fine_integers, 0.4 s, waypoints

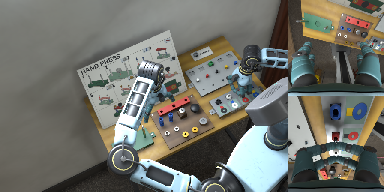R 390 -254 35, 5 20 -98, -97 24 0, 0, tips 19 -7 109, 19 8 110, -19 6 108, -19 -6 108. L 466 120 244, 0 0 -100, 0 -100 0, 112, tips 19 66 131, 19 -66 131, -19 -66 131, -19 66 131. Base. Camera -139 514 1458, 47 -27 -84, -64 -77 -11
38981,-25396,3517,-18305,23403,1883,0,1858,-674,10887,1857,768,10951,-1857,625,10823,-1857,-605,10826,46559,12005,24388,-31412,-21,23,11170,1857,6611,13104,1857,-6607,13105,-1857,-6607,13105,-1857,6614,13101,0,0,0

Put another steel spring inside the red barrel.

38993,-25440,2155,-18298,23404,1873,0,1858,-359,10652,1857,288,10569,-1857,294,10593,-1857,-274,10595,46566,12004,24371,-31417,-21,10,11170,1857,6611,13104,1857,-6607,13105,-1857,-6607,13105,-1857,6614,13101,-7,-4,3
